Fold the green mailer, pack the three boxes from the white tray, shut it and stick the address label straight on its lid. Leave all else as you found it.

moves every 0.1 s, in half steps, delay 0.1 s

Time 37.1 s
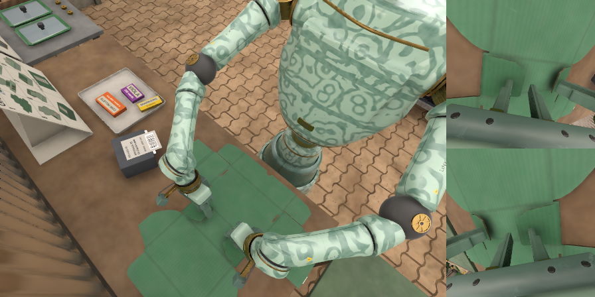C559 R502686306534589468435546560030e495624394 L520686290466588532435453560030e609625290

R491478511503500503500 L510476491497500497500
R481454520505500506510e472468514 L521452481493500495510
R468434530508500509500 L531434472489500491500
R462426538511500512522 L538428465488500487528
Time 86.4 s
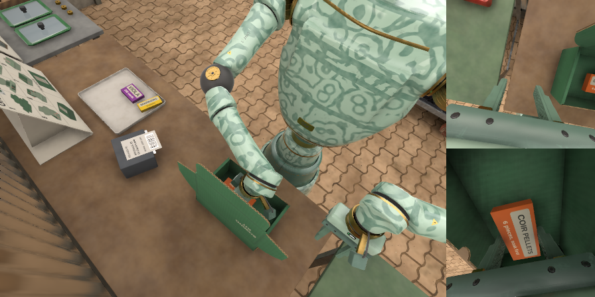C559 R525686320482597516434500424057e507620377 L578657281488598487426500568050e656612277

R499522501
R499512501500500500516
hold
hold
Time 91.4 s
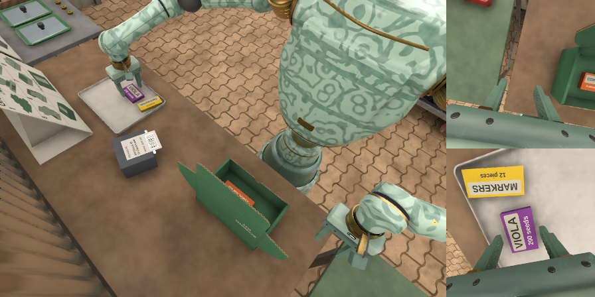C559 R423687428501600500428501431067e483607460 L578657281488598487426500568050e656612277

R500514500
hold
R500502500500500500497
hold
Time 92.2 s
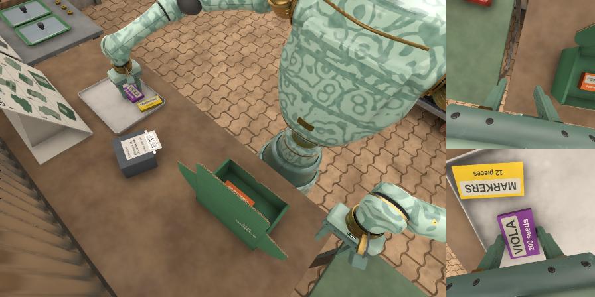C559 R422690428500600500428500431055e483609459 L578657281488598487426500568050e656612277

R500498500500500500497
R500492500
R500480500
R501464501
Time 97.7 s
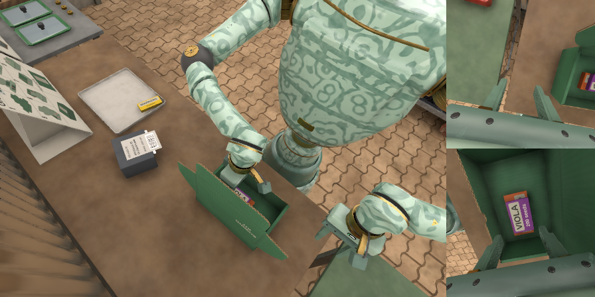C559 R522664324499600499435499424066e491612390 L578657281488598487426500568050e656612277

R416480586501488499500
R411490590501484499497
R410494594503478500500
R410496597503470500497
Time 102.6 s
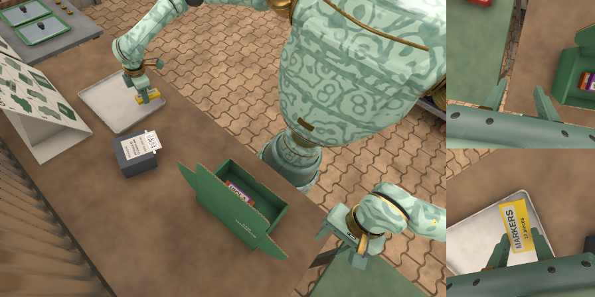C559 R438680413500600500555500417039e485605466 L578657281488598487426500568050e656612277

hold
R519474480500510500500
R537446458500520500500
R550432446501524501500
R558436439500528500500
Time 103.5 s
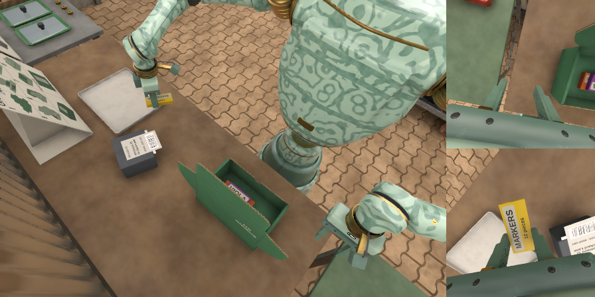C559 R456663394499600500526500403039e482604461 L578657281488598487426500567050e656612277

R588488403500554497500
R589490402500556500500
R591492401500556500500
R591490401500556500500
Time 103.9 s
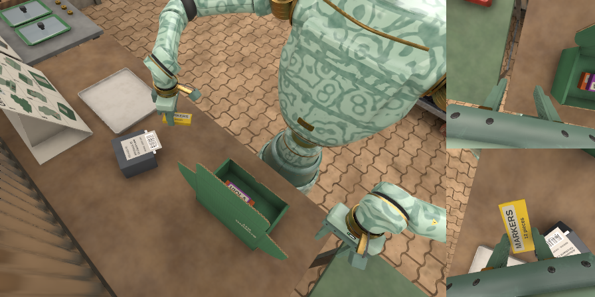C559 R477660371500600500483500402039e478609440 L578657281488598487426500568050e656612277

R592492402500552500500
R592494402500546500500
R590498406500538500500
R590502409500528500500
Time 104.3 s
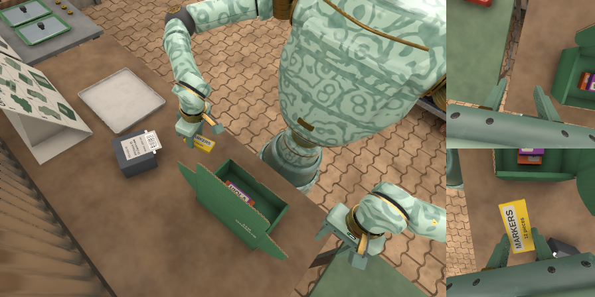C559 R494659352500600501452500412039e478609422 L578657281488598487426500567050e656612277

R589506413497520500500
R587508417497516500500e542512404
R581518423499512499500e549518411
R570530428499510499500e553522422
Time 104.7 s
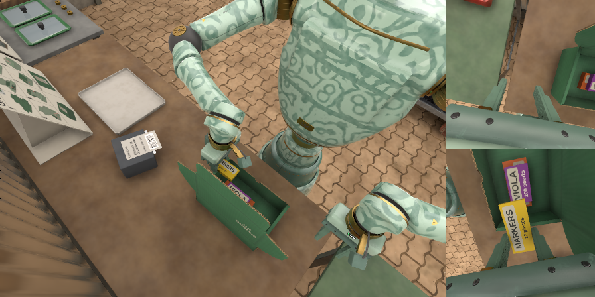C559 R515661331500600501437500422039e488611395 L578657281488598487426500567050e656612277

R549550441e550534446
R530568459
R512570481
R503562494
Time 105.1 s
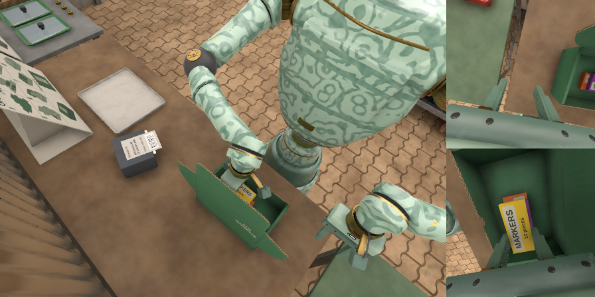C559 R524670320500600501435501424039e496616387 L578657281488598487426500568050e656612277

R499550501
R500536503
R500522503
R499512501499500501516
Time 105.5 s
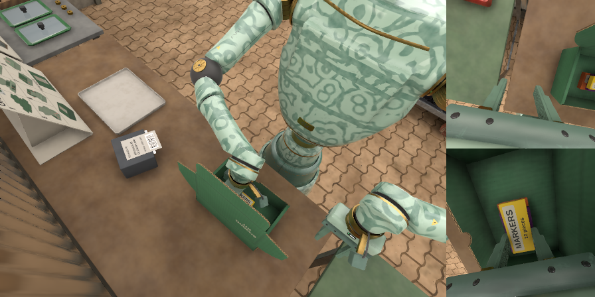C559 R524681319500600500435501424039e499623387 L578657281488598487426500568050e656612277

hold
hold
hold
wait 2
R500464500
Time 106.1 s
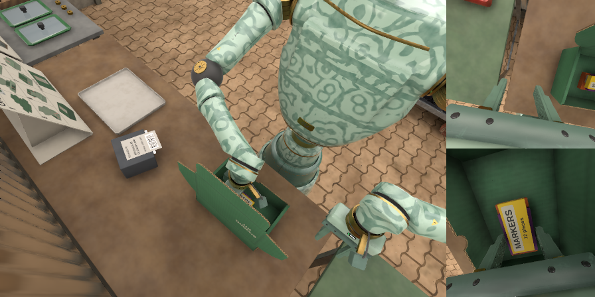C559 R524683319500600500435500424055e499623388 L578657281488598487426500568050e656612277

R500428500
R498406504500498500500
R495404513501496499497
R484410536501488499500
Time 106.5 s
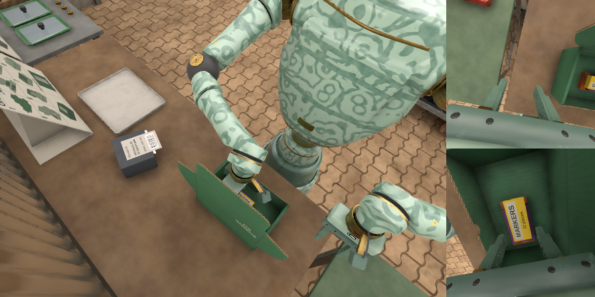C559 R524668320500600499435499424053e494613387 L578657281488598487426500568050e656612277

R471422560500486500500
R456440576497510500500
R447458578496540498500e447470584
R447472570494562500500e457478583
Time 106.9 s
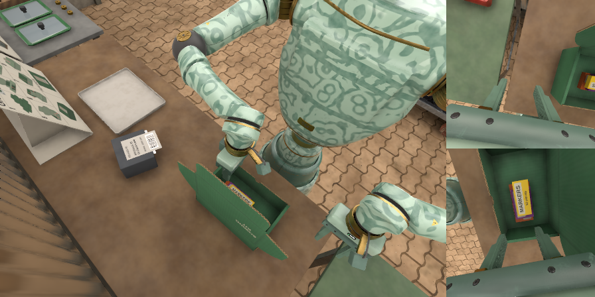C559 R518654330500600498437498422052e486606396 L578657281488598487426500568050e656612277

R452480557494572500500
R457484548493576498500
R457486545493576498500
R457488542493574498500
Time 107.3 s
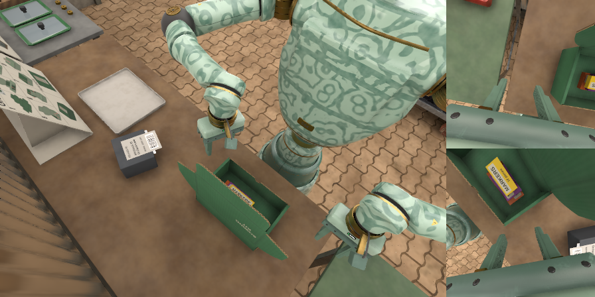C559 R507649344498600492405496469052e477600416 L578657281488598487426500568050e656612277

R459488541493572498500
R460488539493570501500
R463488539494568500500
R464490538493566498500
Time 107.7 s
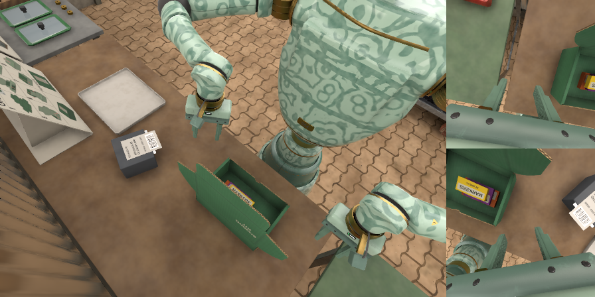C559 R499647352494599489401496515052e475597425 L578657281488598487426500568050e656612277

R466490534493562498500
R469490531494556500500
R472492529496550501500
R484494518497530500500
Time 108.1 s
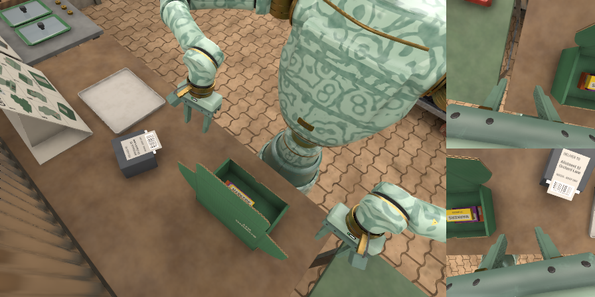C559 R492645359490599487418499557052e474593435 L578657281488598487426500568050e656612277

R495498507
hold
R500500500500500500500
B499500500
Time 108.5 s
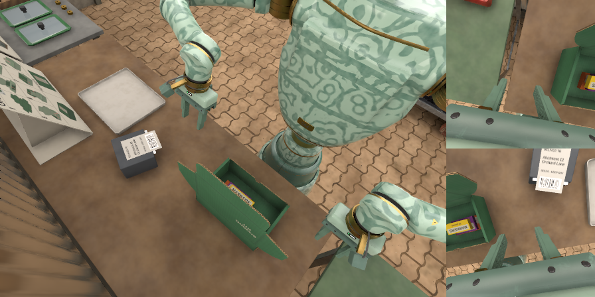C559 R489644361488598487427500568052e474592438 L578657281488598487426500568050e656612277

B491498503
B477494507
B466490511
B464489511
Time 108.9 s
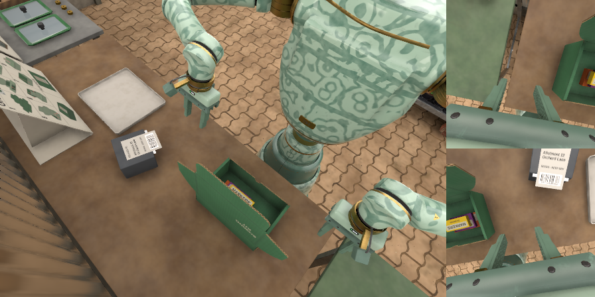C559 R494645366489599487425500567052e478592443 L584657287489599487425500566050e662612286

B472492508
hold
hold
hold
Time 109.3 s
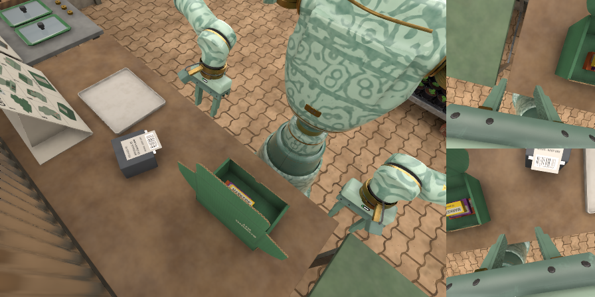C559 R498644372489598487424500565052e480592448 L589657294488598487424500565050e667612293

hold
hold
hold
hold
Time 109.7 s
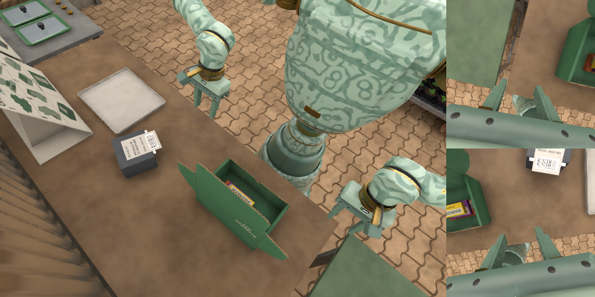C559 R498644372489598487424500565052e480592448 L589656294489598487424500565050e667612293

hold
hold
R500496497500494500500 L496498498500504503500
R490488467497468500500 L475492480499530517500
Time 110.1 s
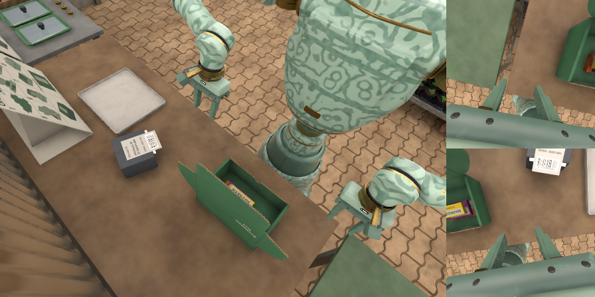C559 R498644372489598487424500565052e480592448 L589657294488598487424500565050e667612293

R481480435492440499500 L452486460497556534500
R477474422490426498500 L441482450497570542500
R479472420489424499500 L438478450495574544500
R477472422489424499500 L438476453495574544500
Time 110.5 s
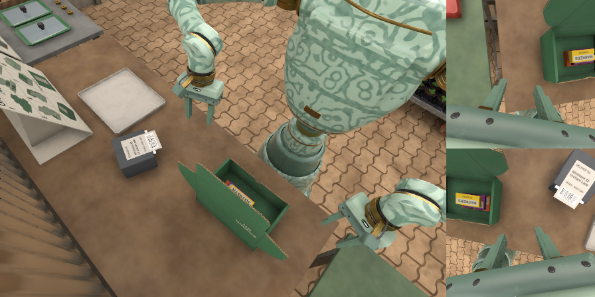C559 R494640359497598479404503527052e480594442 L579654286462592496458486590050e671616295

R476472420489424499500 L438478453497572545500e475534508
R476472420489424499500 L441478453497572545500e451536505
R477472422489422499500 L444478456497572545500
R477472425487422500500 L447474456497572545500
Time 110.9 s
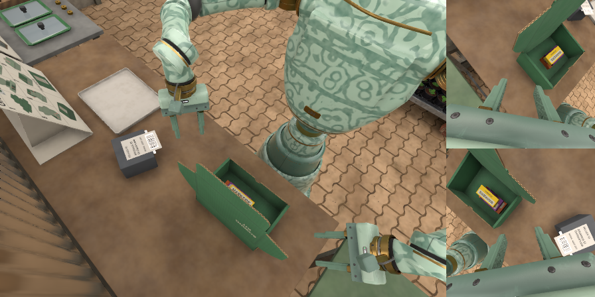C559 R489634342512596474404504472052e482596429 L566649276439576522514484598050e665622297

R479478426489426502500 L446480462497568542500
R489504433490440501500 L439496481497558537500
R501530443493454501500 L436512502496546530500
R504528470496476501500 L457512511497526515500
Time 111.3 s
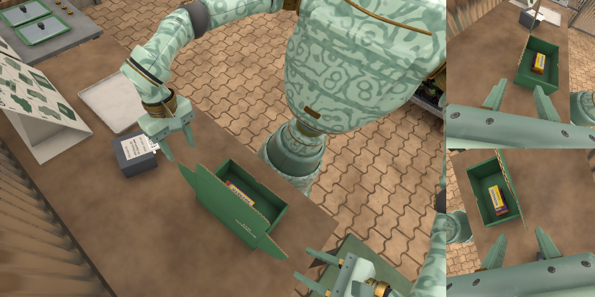C559 R486633327525594477429501429052e488596411 L554647270436558550560496580050e642621295

R501510492498492501500 L484504509
L501498504498500501500
hold
hold
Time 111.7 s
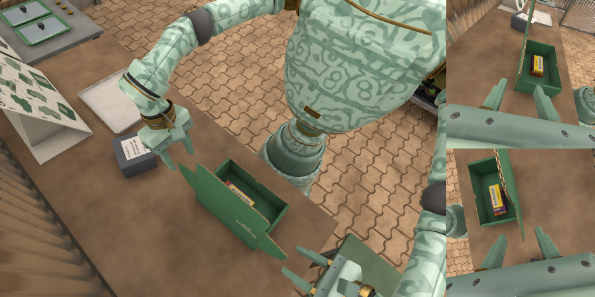C559 R486635324526594478435500424052e491598405 L550648271437556555566500575050e633620296

R500500500
hold
hold
L501498502
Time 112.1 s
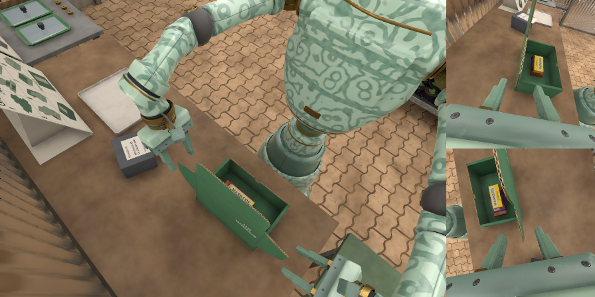C559 R486635324526594478435500424052e491598405 L550648271437556554566500576050e633620296

hold
hold
R509522498 L485514513
R515544493500502500500 L468528525
R515550490 L465530527
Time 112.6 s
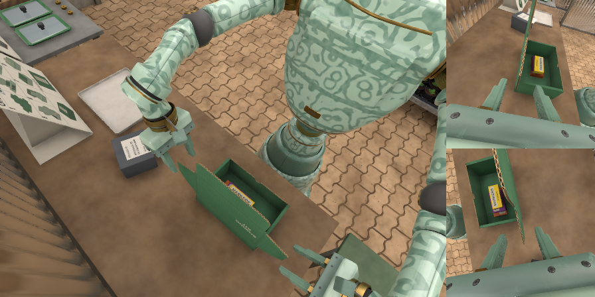C559 R487639324526594478435500424052e491599405 L548650273437556555566500575050e632620297

R511538491 L473522523
R509524495 L483514517
R506516498498500501460 L491508511499500498460
R504510499498500501460 L495504507499500498460
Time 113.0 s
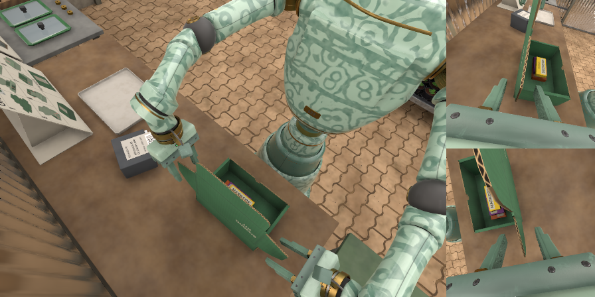C559 R489646322526594478434500425052e493604404 L543654277437556554566500575050e629623299

R503504500500500500460 L497502503500500500460
R501500502500500500487
R500498500
hold
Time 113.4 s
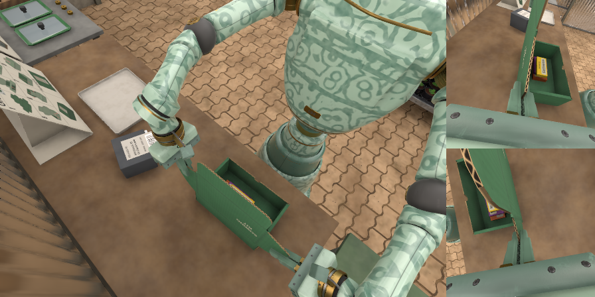C559 R490647322526594477434500425002e493605404 L542655278438556555566500575002e628623299

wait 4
R503498503500512500500 L503500503498488501500
R505500506500526500500 L505500506498476501500
R509500508500538500500 L508502512498464501500
R511500509502548499500 L507502515500452500500
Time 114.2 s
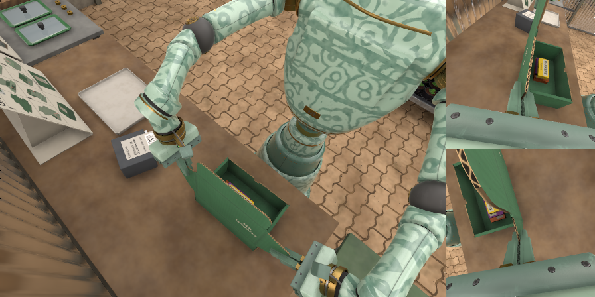C559 R490647322523594475428499431002e492605406 L542655278433556549559500581002e634627300

R512500508502556499500 L507502518499444498500
R515500508502560499500 L507502520499442498500
R515500505502560499500 L505502522499440498500
R515500505503562500500 L503502521499440498500e542534533
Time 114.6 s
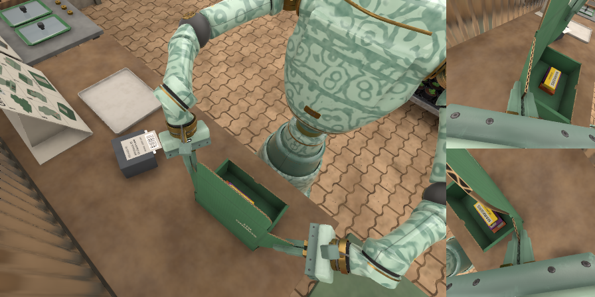C559 R493647324512594467407499464002e489606413 L544655281419556520524500597002e652636304

R514500504503562500500 L498502523499442498500e512542542
R513500502502562499500 L495502522497442497500e488550553
R513500500502560499500 L491502521497440497500
R515500495503560500500 L492502518496440498500
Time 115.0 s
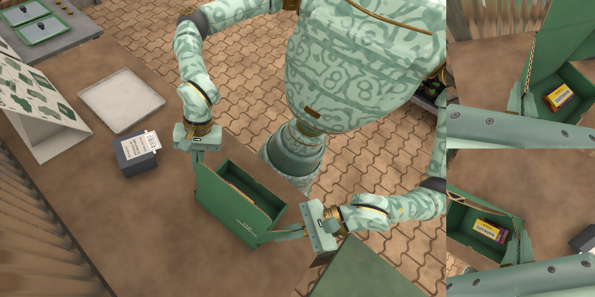C559 R496647324497594465400500508002e488604415 L544655286419556483479499598002e656645313

R515500495503560500500 L490502516497442497500
R513500494502556499500 L490502513499446498500
R510500494502550499500 L490502513497450497500
R509500495500544500500 L492502512496456498500
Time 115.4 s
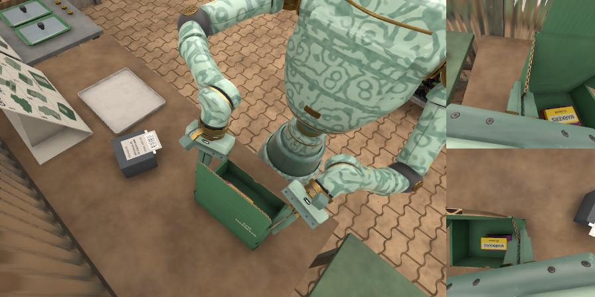C559 R499647323483594470413500550002e489601410 L542655289433556450439499580002e643656330

R511502501495532504500 L496504511491468502500
R513504510489522509500 L503508510487478509500
R518508518482512516500 L512512514479488515500
R521512524477504522500 L516514515473496518500
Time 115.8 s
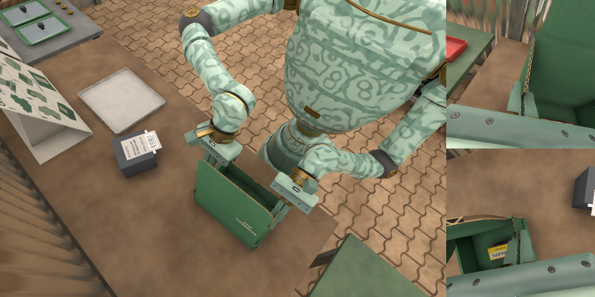C559 R501648323472591471428501570002e491600407 L541655291446550433421498562002e636659341

R523516527473500526500 L519518516469500522500
R521520527472498529500 L519520516467502523500e564504498
R519522526472496529500 L516520515466504522500
R517522523475496527500 L513520512467504520500
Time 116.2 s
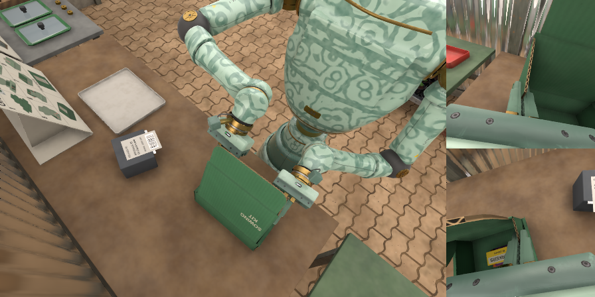C559 R506652329456575451428503569002e489608416 L545659295439522424422497562002e652661342

R513518518478496524500 L511518509472504516500
R509516513486496520523 L507514508476504512500
R505508506492498512500 L504508505487502506500
R503502503
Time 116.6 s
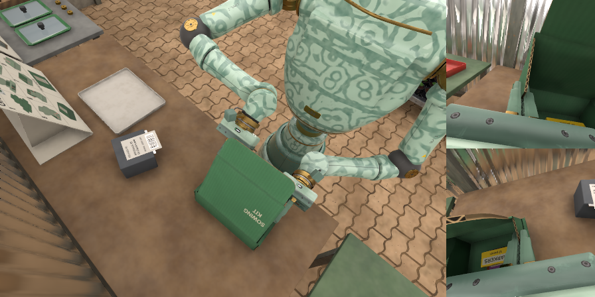C559 R509655332447559439425501567025e490614419 L547663297435501424424499565002e656661342

R501500502501500502500
R502496506503500500503
R515472529506494498500 L500500500
R519448555509488492513
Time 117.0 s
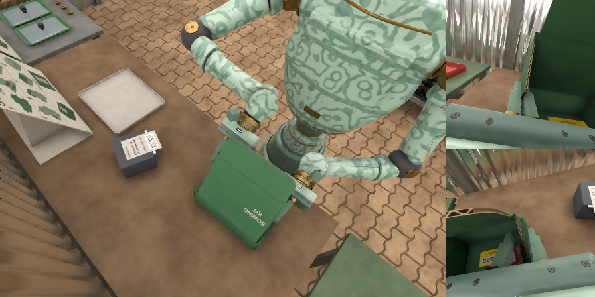C559 R509655333446559439425500566028e490615419 L547663297435501424424499565002e656661343

R484450561520474483500
R444462551532462475514
R428464536540450476500
R435460516544444481513
